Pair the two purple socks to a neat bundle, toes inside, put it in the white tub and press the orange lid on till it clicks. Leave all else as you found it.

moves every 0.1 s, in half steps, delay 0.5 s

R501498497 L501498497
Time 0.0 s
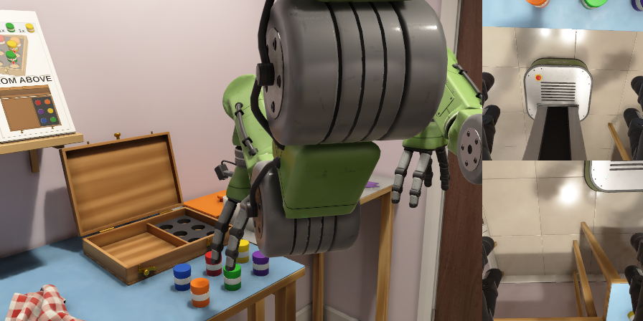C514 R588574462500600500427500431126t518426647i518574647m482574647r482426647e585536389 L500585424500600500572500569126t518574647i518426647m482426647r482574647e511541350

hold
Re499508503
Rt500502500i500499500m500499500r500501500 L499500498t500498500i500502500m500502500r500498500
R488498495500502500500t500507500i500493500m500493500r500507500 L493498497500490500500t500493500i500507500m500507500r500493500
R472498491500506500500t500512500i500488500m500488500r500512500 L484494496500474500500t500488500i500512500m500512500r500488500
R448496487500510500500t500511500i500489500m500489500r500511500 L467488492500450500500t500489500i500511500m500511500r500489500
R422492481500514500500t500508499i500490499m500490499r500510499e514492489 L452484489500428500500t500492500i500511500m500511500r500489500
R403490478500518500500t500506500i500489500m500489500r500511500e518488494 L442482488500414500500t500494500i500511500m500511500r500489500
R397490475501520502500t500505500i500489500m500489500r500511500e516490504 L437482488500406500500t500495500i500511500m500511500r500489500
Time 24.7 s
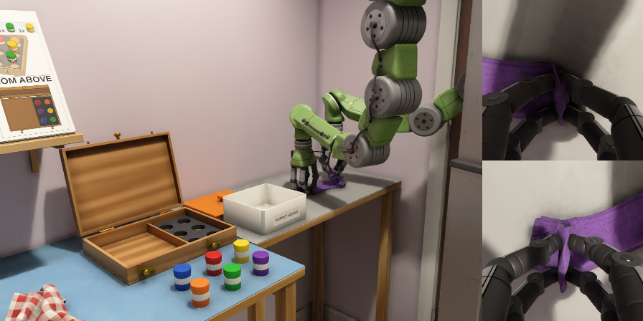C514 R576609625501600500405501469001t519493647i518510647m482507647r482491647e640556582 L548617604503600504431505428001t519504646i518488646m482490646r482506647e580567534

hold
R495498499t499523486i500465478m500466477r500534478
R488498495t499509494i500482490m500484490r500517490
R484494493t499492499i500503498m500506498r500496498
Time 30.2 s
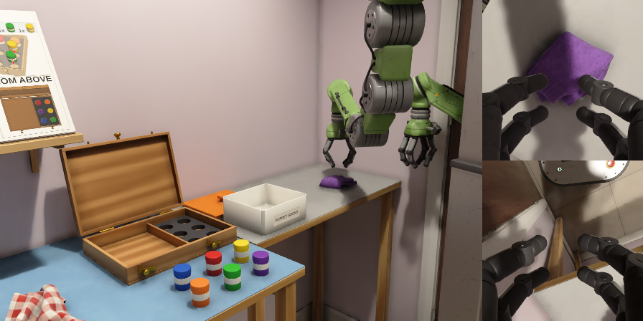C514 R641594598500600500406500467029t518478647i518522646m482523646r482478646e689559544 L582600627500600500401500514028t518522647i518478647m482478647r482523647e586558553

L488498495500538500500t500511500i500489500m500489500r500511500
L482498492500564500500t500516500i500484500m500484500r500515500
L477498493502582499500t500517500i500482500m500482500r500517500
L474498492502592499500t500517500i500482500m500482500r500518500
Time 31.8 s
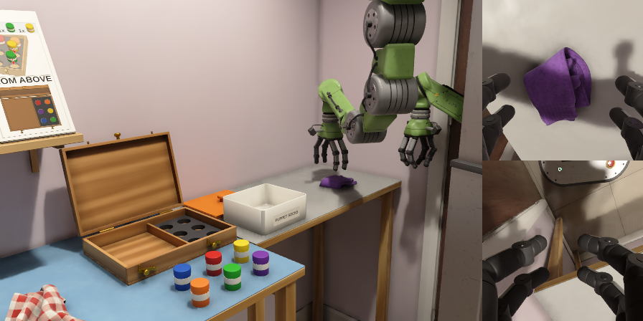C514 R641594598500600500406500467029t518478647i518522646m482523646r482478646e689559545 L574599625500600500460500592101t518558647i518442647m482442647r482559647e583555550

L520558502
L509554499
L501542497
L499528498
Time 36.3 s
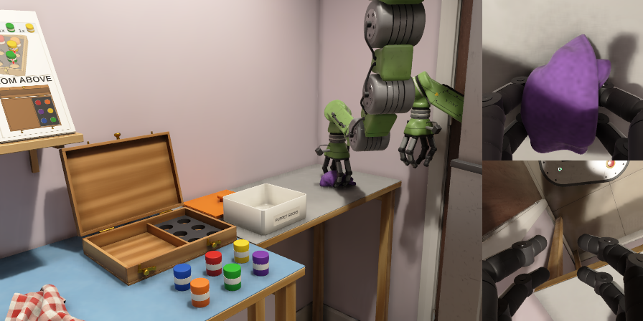C514 R641594598500600500406500466029t518478647i518522646m482523646r482478646e689558545 L580617626500600500460500592025t518522646i518481647m482481647r482520646e585560549

R500456500e498456501 L500456500e500456500
R500458500e498458501 L500458500r500499499e500456500
R499460498e500460500 L502460499e500456500
R501472497e500470500 L501474497e501464497
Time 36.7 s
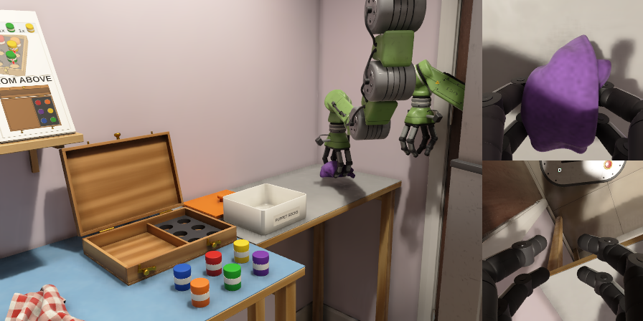C514 R641583598500600500406500467029t518478647i518522646m482523646r482478646e689550545 L580607626500600500460500592025t518522646i518481647m482481647r482520646e585552549

L501488497
hold
hold
hold
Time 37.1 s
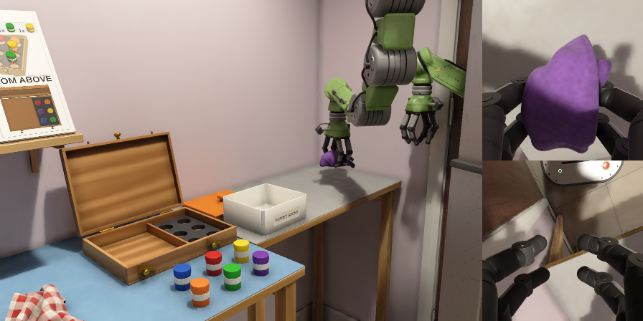C514 R641574598500600500406500467029t518478647i518522646m482523646r482478646e689540545 L580598626500600500460500592025t518522646i518481647m482481647r482520647e585542549

hold
hold
hold
hold
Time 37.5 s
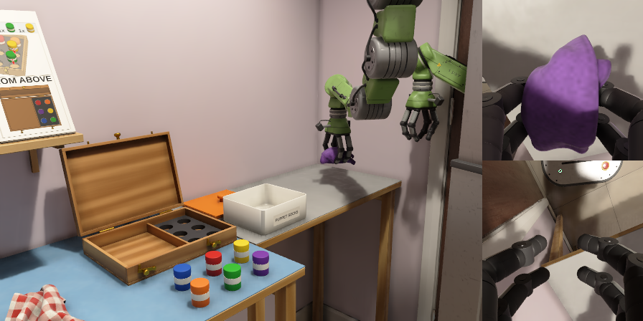C514 R641572598500600500406500467029t518478647i518522646m482523646r482478646e689536544 L580596626500600500460500592025t518522646i518481647m482481647r482520646e585538549

L486498492500492500500
L470496485500484500500
L445492474500474500500
L423490464500464500500
L408490455500456500500
L400490450501450502500
L399490444501448502500
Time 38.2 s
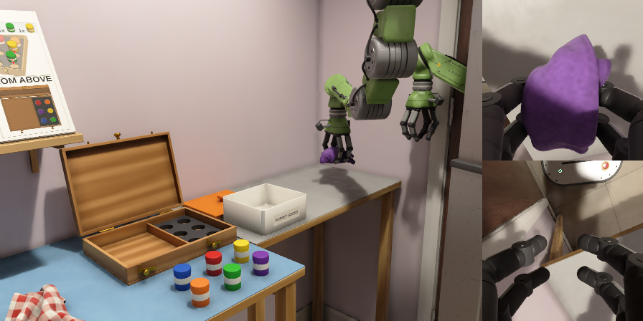C514 R641572598500600500406500467029t518478647i518522646m482523646r482478646e689536544 L579595625500600500458500591025t518522646i518481647m482481647r482520646e585538549

L405494438498446501500
L408498431498446501500
L412498426498446501500
L417498419498446501500
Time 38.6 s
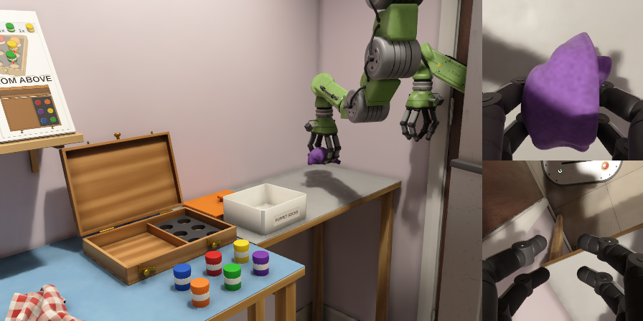C514 R641572598500600500406500467029t518478647i518522646m482523646r482478646e689536544 L565594619501600500437500578025t518522646i518481647m482481647r482520646e581539544

L422498416498444501500
L428500410498442501500
L434500404498442501500
L441498400499442503500
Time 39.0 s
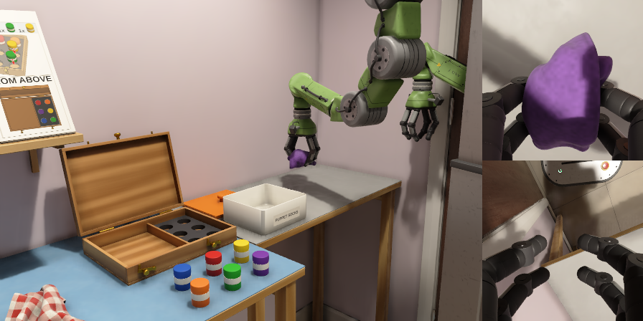C514 R641572598500600500406500467029t518478647i518522646m482523646r482478646e689536544 L544593606501600501412500548025t518522646i518481647m482481647r482520646e578540537

L447498399498442501500
L456500394498440501500
L462500392498440501500
L471500396498442501500
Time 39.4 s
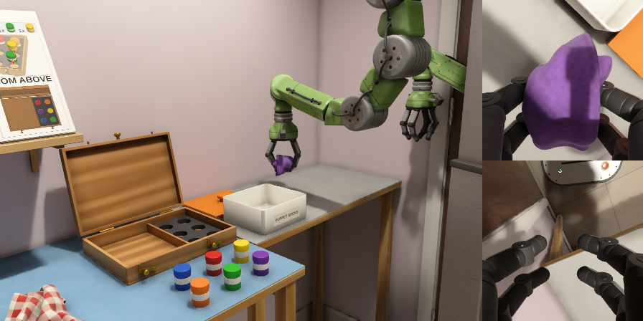C514 R641572598500600500406500467029t518478647i518522646m482523646r482478646e689536544 L527593588501600501400501509025t518522646i518481647m482481647r482520646e576542530

L476498409498448501500
L485500432498462501500
L491500457498476501500
L497500479
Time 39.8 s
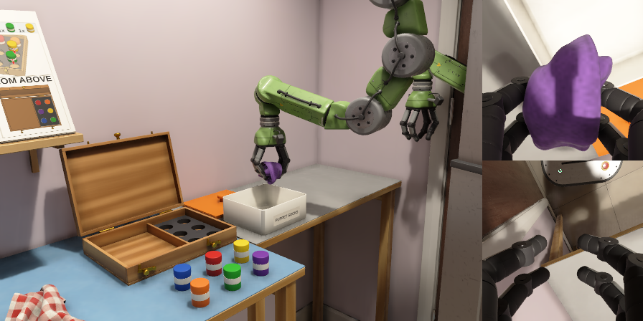C514 R641572598500600500406500467029t518478647i518522646m482523646r482478646e689536545 L516593567500600501406501466025t518522646i518481647m482481647r482520646e578543523

hold
hold
hold
hold
